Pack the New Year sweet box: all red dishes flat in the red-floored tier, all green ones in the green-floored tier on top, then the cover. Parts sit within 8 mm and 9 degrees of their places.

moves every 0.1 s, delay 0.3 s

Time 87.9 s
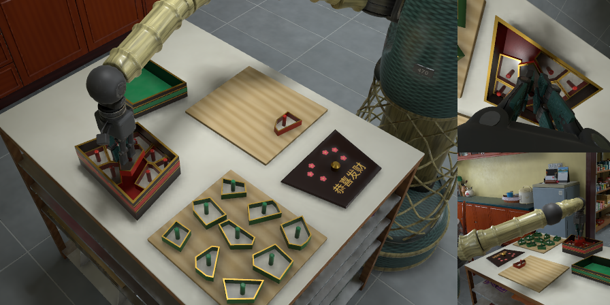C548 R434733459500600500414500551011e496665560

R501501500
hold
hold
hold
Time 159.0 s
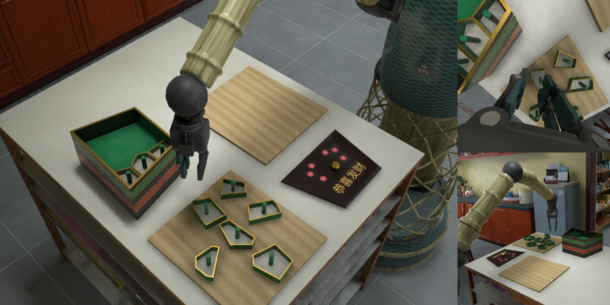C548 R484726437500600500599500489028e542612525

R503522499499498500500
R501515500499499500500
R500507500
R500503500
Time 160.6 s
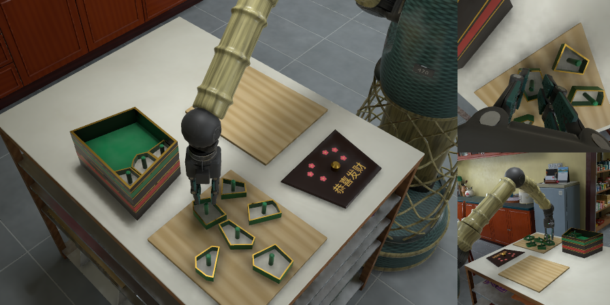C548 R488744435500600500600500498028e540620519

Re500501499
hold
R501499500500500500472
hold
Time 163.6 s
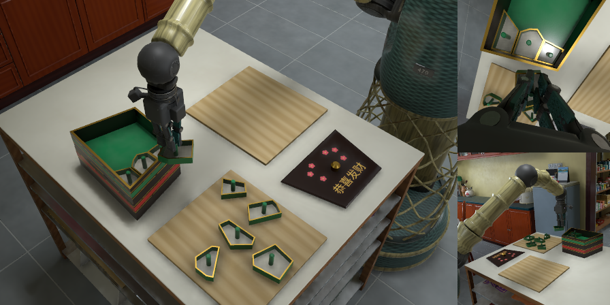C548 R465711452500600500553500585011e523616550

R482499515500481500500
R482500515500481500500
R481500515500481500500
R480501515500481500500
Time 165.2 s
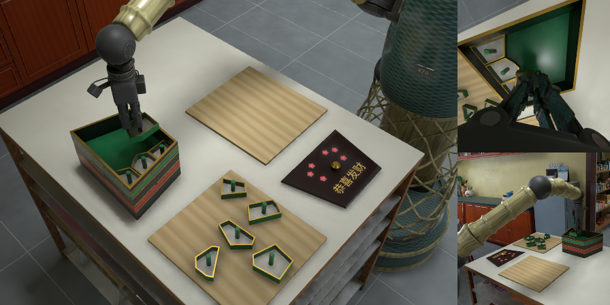C548 R440715472500600500483500598011e509629566

R501515501
R501515501
R503514500
R504514499e497505500
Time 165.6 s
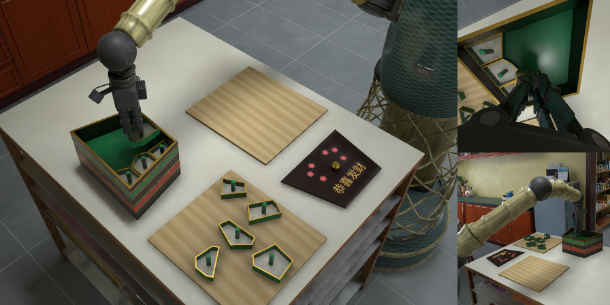C548 R440720472500600500483500598011e508631565

R504511499e497505500
R503508500e498503500
R502505500e499502500
R502503500e499502500
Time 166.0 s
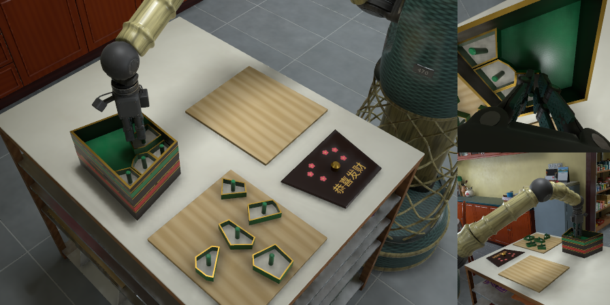C548 R441727472500600500483500598011e507633565

R501501500
hold
hold
hold
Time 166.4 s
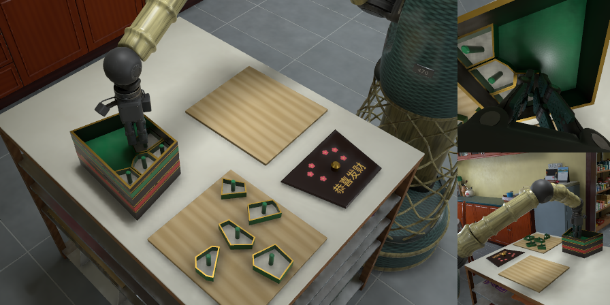C548 R441730472500600500483500599011e507634565

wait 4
R502499499500500500510
R502499500500500500507
R501499500
hold
R501494499
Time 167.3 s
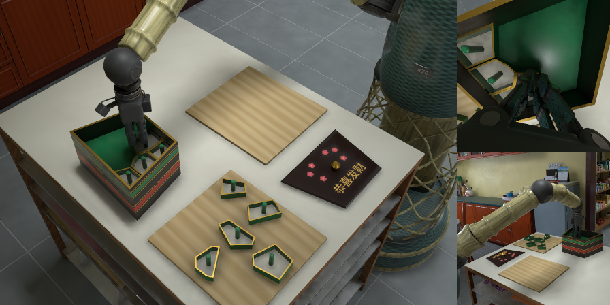C548 R442729472500600500483500598017e507634565

R502483498
R511476490500500500510
R524475478
R534481468e512487483
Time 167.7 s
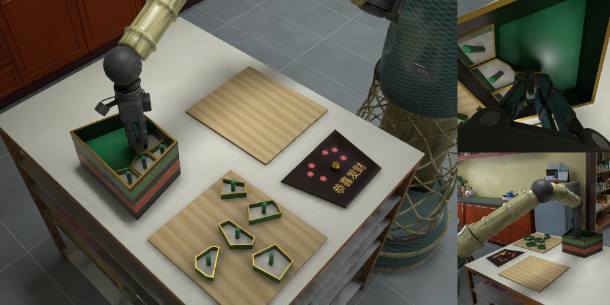C548 R442728472500600500483500598018e507633565

R539488463501499500500e512490480
R540495463501498500500e512492476
R540499463500498500500e513493475
R541500462e513494474
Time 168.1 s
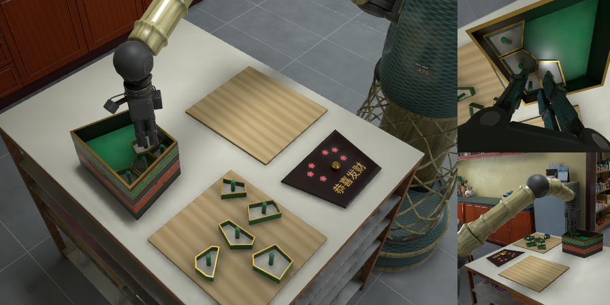C548 R452719461500600500482500598028e511628561

R541499461500499500500e514496473
R540499462500498500500
R540500462
R540500462499498499500
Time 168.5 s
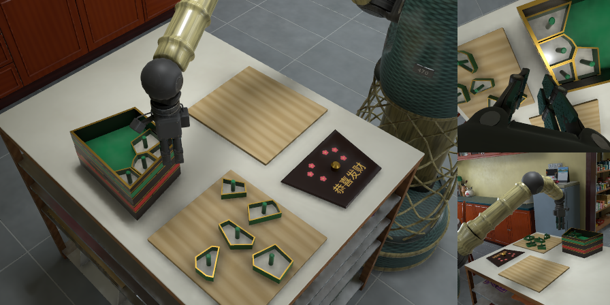C548 R469718445500600501480499598028e517625550

R540499462e515501472
R540499462500498500500e515502472
R540500462e517503470
R541501462499498500500
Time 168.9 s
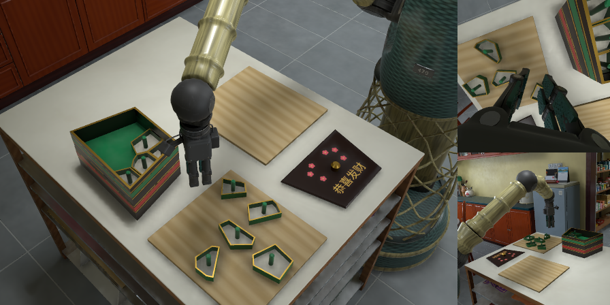C548 R487718429500600500477500597028e524623537

R540501462
R539503463500498500500
R539511464e518512469
R535522468500499500500
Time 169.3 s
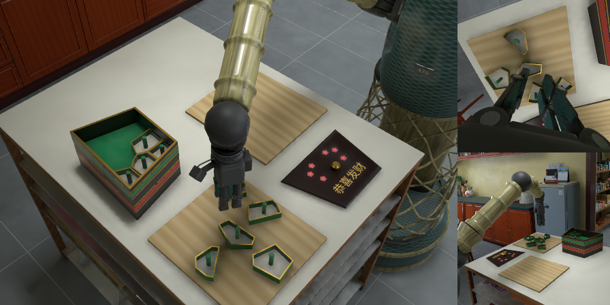C548 R506718410500600500475500597028e534625521

R528532473499499500500
R520536482499499500500
R511535489
R505529495
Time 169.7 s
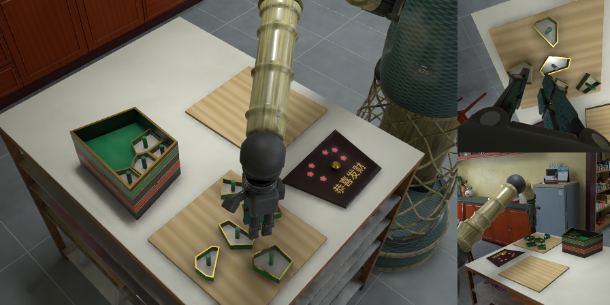C548 R520725397500600501473499596028e540629511

R502521499e496512496
R501511500
R500504501
hold
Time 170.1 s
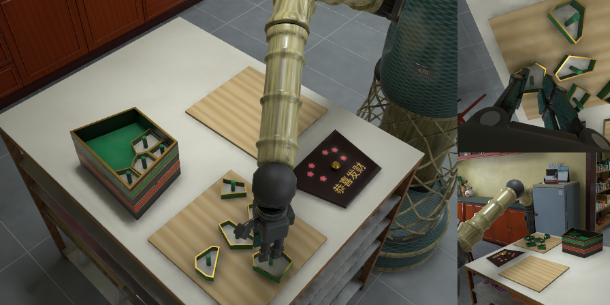C548 R524739393500600501473499596028e543636503

R500500500
hold
hold
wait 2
R500500500
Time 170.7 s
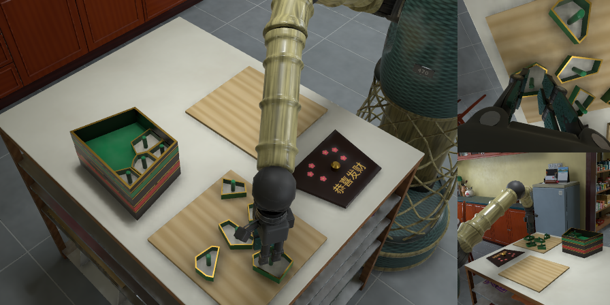C548 R524741393500600500473500596028e542638503

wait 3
R500507500500499500500
R499514500
R499516500
R500512499
hold
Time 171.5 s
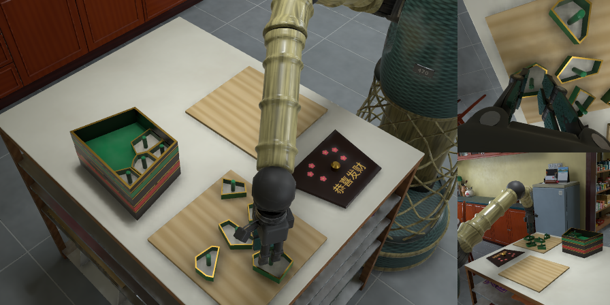C548 R524743393500600500472500596028e541640502

R501501500
R500500501500500500472
hold
hold
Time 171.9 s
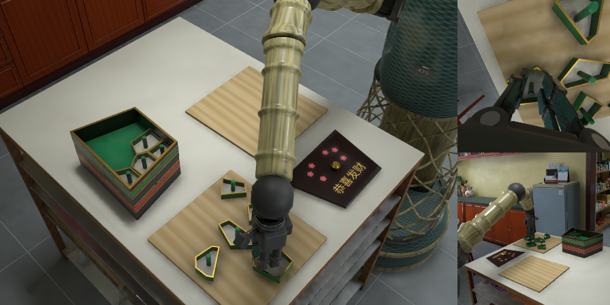C548 R524747393500600500472500596028e541641501

hold
hold
hold
R500488500
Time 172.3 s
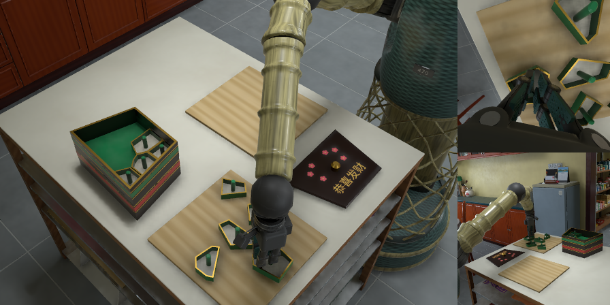C548 R524747393500600500472500596011e541641501

R500474500
R499458501e501482510
R497449503500498500500
R490447509500495500500
R484450516500491500500
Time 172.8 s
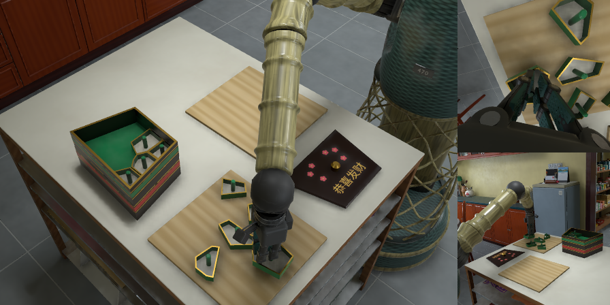C548 R523737393500600500472500596011e542636504

R475459524501486499500e484485529
R467470531501482499500e477491533
R461484535500481499500e474495535
R460492538500481500500e473497536
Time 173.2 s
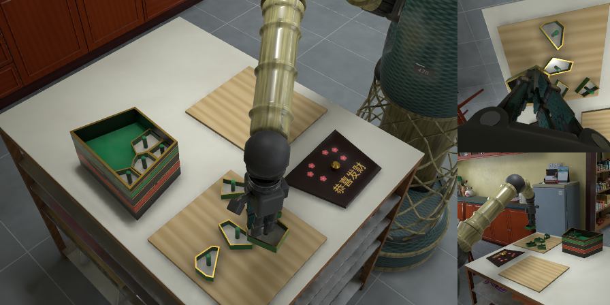C548 R517716400500600500459500591011e539627513

R460496539500481500500e473501536
R460498539501480500500e474504535
R459500539501480500500
R460500539500481500500
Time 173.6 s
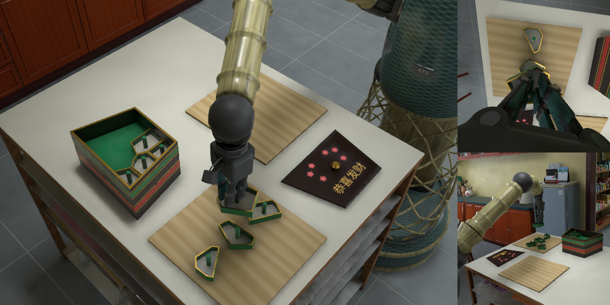C548 R500712416500600499435501576011e527626529

R460499539500481500500e478507535
R460498539500481500500e479509534
R459500538501480500500e481510533
R460500539501480500500e482511532
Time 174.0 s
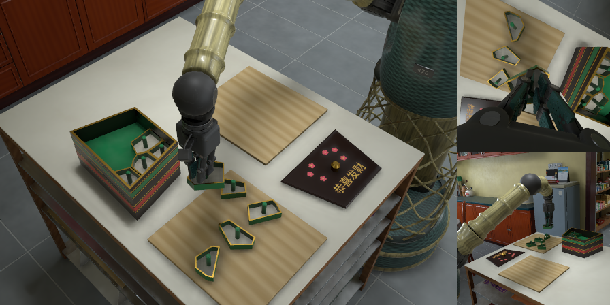C548 R482712433500600500415500553011e517628545

R460500539500481500500
R460499539500481500500
R460499538500480500500
R460500538500481501500e487513527
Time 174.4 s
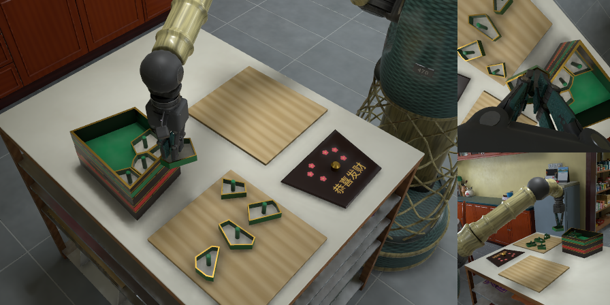C548 R464712450501600500404501526011e509633559

R461500538500483501500e487514526
R462501537501486500500e490513522
R467502531501491500500e493511517
R475504525500495500500
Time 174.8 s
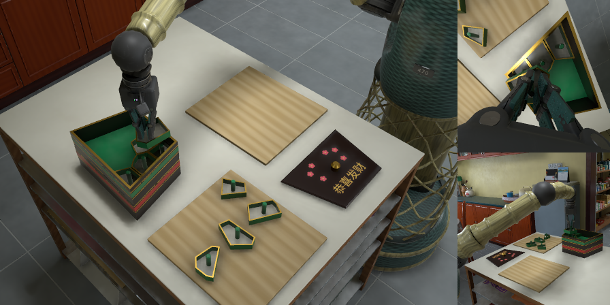C548 R449712464500600500400500502011e505636568

R483504517500497501500
R490504511
R496503504
hold
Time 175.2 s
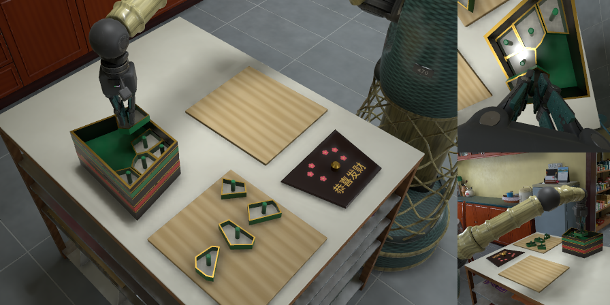C548 R435714477501600500401501489011e501642576

hold
hold
hold
hold
R502498499
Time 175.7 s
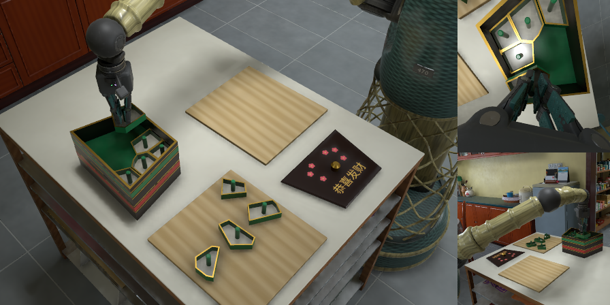C548 R433715479500600500401500488011e500642578

hold
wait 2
R500504500
R499508501
R499513501
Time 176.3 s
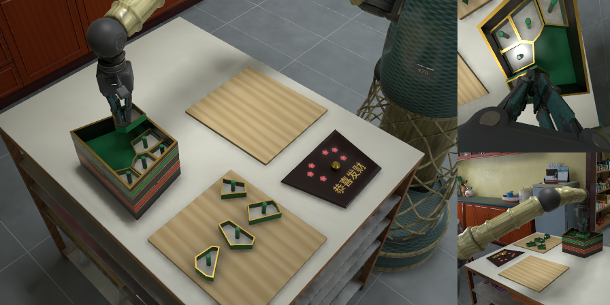C548 R433715479500600500401500488011e500642578

R500514501
R500514501
R500512501
R501507501
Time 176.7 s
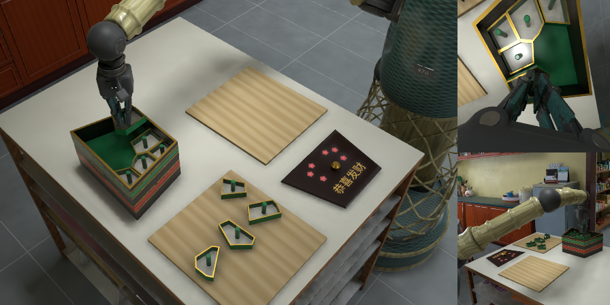C548 R433719479500600500401500489011e500644577

hold
hold
hold
hold
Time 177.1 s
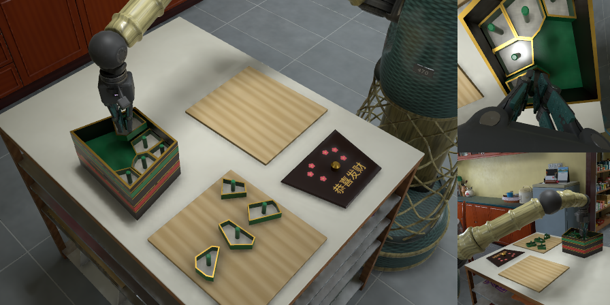C548 R433724480500600500401500489011e499645578

hold
R501500499
R501501499
R501503499
R501505500
R501505501
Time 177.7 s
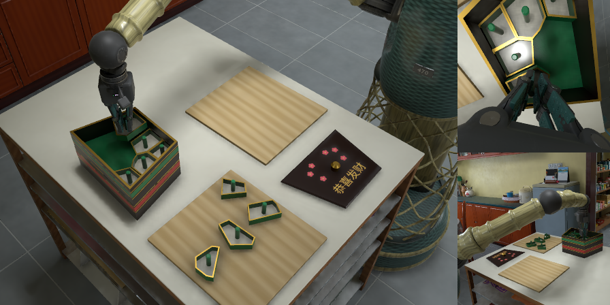C548 R433724480500600500401500489011e499645577

R502504502
R503504502e498504504
R503504502
R502505502
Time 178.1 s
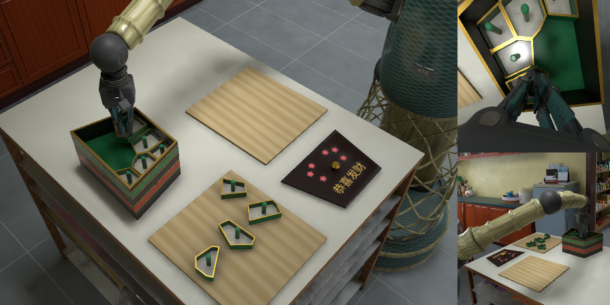C548 R433726480500600500401500488011e499646578

R501505501
R501505500
R501504499
hold
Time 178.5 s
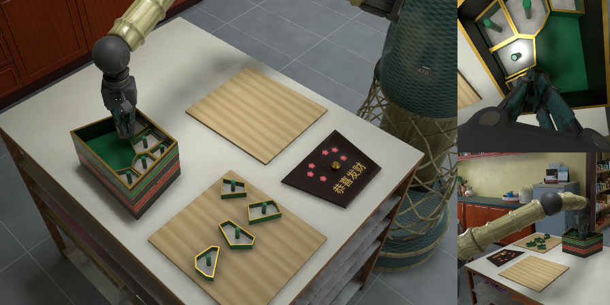C548 R433728481500600500401500489011e498647579

hold
hold
R501499500500500500510
R501499500500500500507
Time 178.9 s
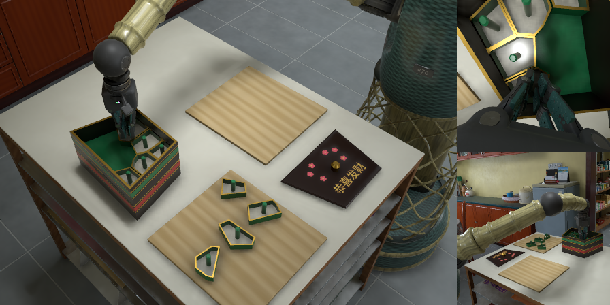C548 R433730481500600500401500489011e498648579

hold
hold
R501495499
R502485498
R509476493500500500510
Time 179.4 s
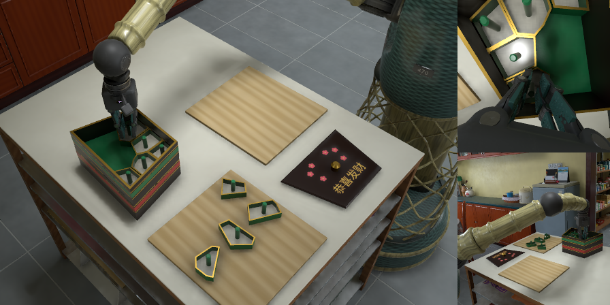C548 R434730481500600500401500489018e498648579

R522473481
R533477469500498500500e507487486
R539487463500497500500e507489481
R540494462500496500500e507491478
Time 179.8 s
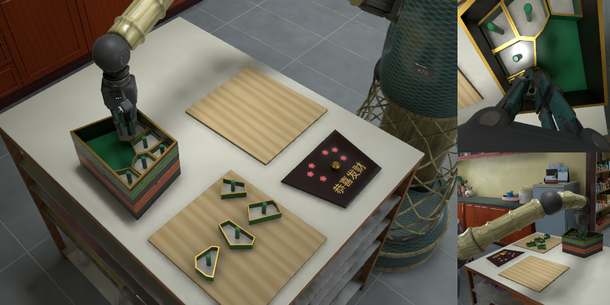C548 R436723478500600500401500489025e500643577

R541498461500495500500e508492475
R541499461500495500500e508494474
R542500461500495500500e509495473
R541500461500495500500e510495472
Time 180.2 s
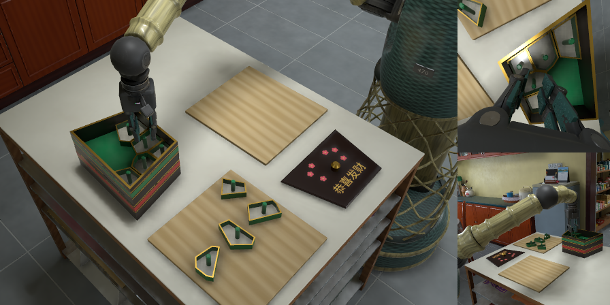C548 R452718463500600500401500484028e503639568

R541499461500495499500e510496470
R542499461500495499500e511497470
R542500461499495500500e513496470
R541500462499495500500e514497469
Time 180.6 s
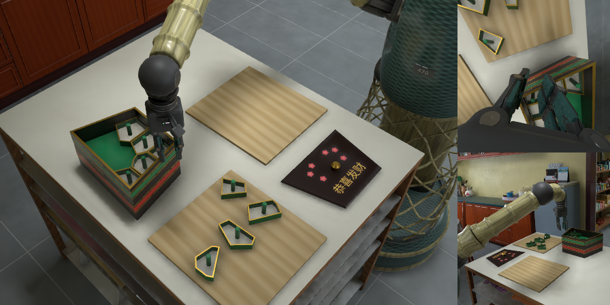C548 R470718446499600500403500476028e508637555

R541500462500495500500e514499468
R541503461500495500500e515502466
R540508462500494500500e515505466
R537517465500495500500
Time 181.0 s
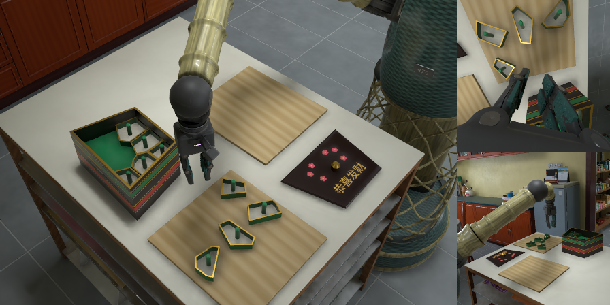C548 R488718429500600500405500469028e514635542

R531528471499496500500
R523537478499496500500
R514537487
R507532494e497517491
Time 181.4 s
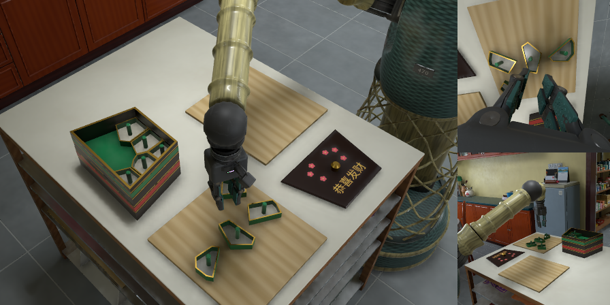C548 R504723413499600501408500462028e520639527

R502523498e496513496
R501515500
R501506500500499500500
hold
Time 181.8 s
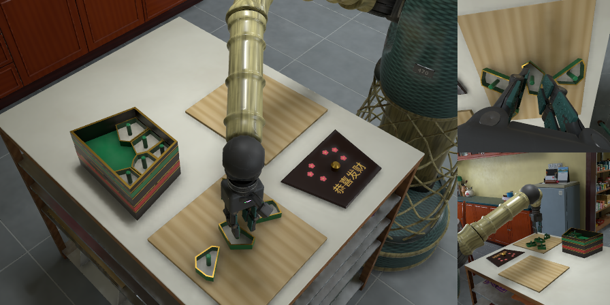C548 R510738408499600500409500459028e520645522

R500499500
hold
hold
hold
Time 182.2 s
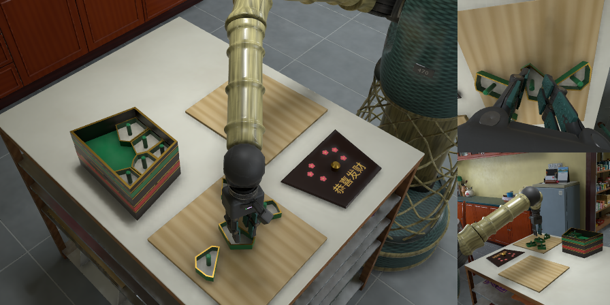C548 R510741408500600500409500458028e520646521

R500500501
hold
hold
hold
R500507501
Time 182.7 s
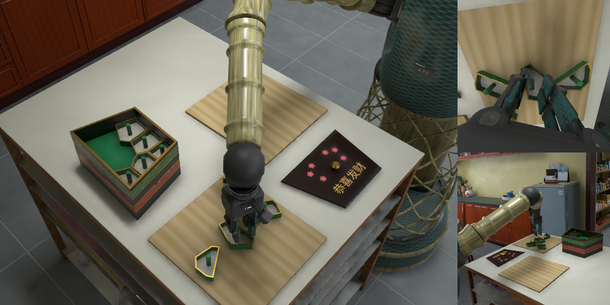C548 R510741408500600500409500458028e520646521

R499513501
R499515501
R500512500
R501506500
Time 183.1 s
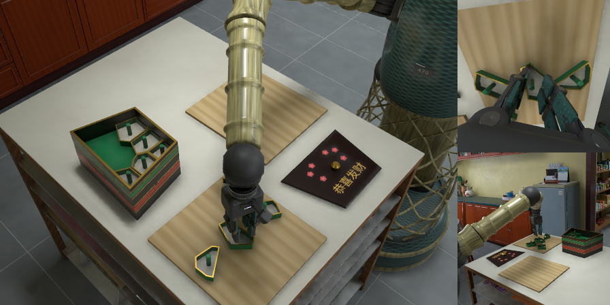C548 R509742408499600500409500458028e520646521

R501501500500501500500
hold
R500499500500500500472
hold
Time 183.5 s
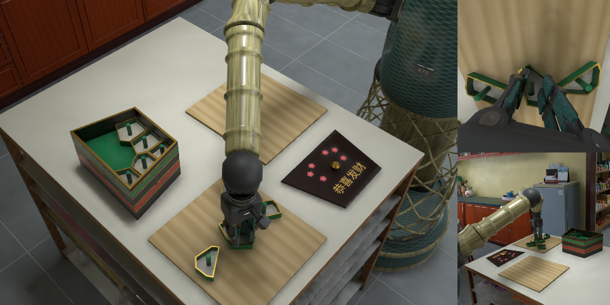C548 R509747409500600500409500459028e520648520

hold
hold
hold
hold
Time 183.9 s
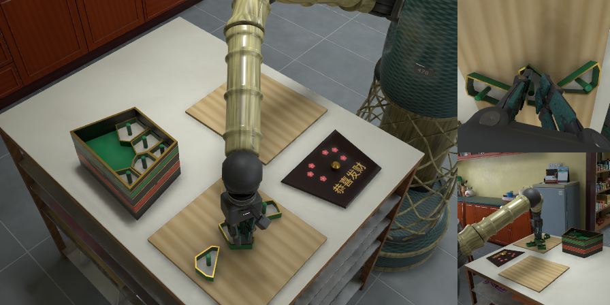C548 R509747409500600500409500459011e520648520

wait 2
R501489500
R500477500e500492506
R499462501
R497454502
R491449505500498500500
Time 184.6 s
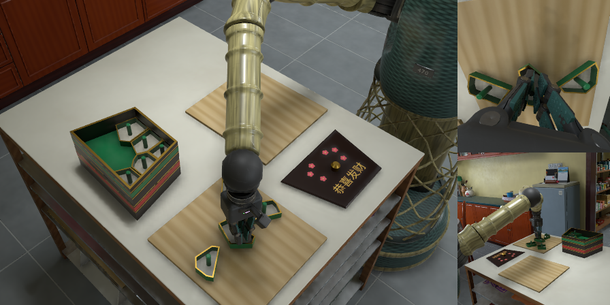C548 R509742409500600500409500459011e520646522

R485451509500497500500e498484516
R475458515500496500500
R467467519500495500500
R460478523500495500500
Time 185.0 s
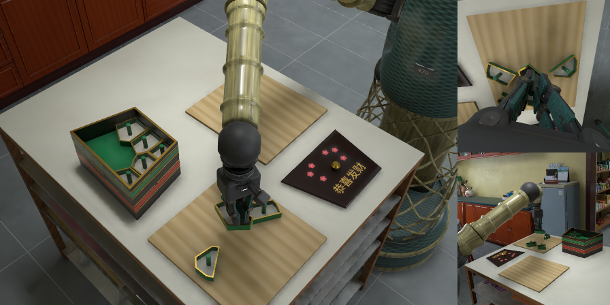C548 R505722411499600500410499457011e520638527

R457488525501495500500e486505521
R455495526501494500500
R454499527500494500500
R455500527500495500500
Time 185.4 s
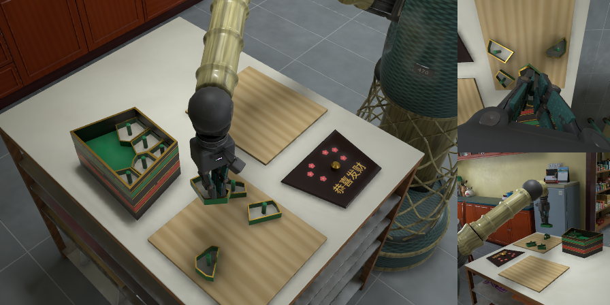C548 R489712421500600500413500450011e516637536

R455499527500495500500e487511517
R455500527500495500500e488512516
R454501527500495501500e489511514
R455499527500494501500e490511513
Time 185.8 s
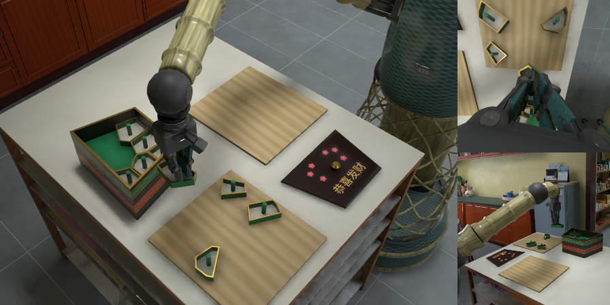C548 R469711432500600500418500443011e510641544

R456498526500494501500
R457500525500495500500
R459502524501496500500
R465503521
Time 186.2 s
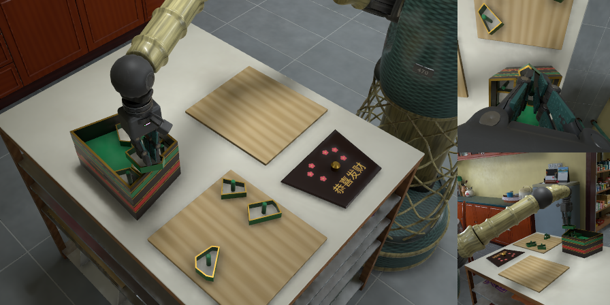C548 R449711444500600500423500436011e505646550

R472503517500499501500
R482504511e495510503
R489505507e496508502
R495504503
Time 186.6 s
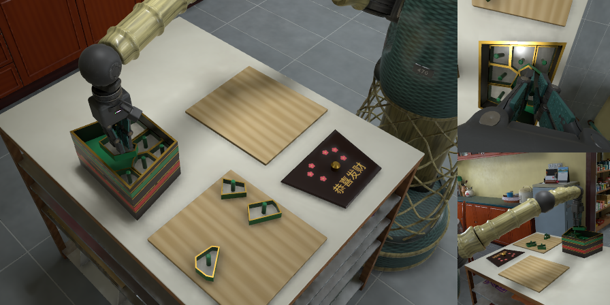C548 R433713453501600500426501433011e503650550

hold
hold
hold
hold
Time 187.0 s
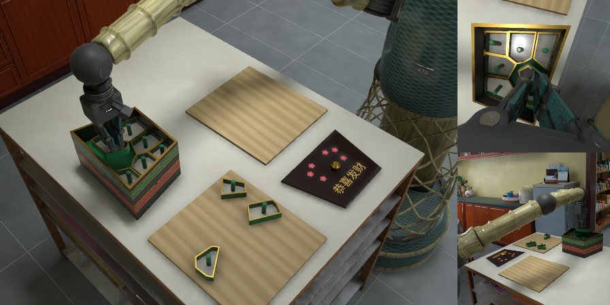C548 R430715455500600500426500433011e502652551

hold
R502499499
hold
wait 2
R499503500
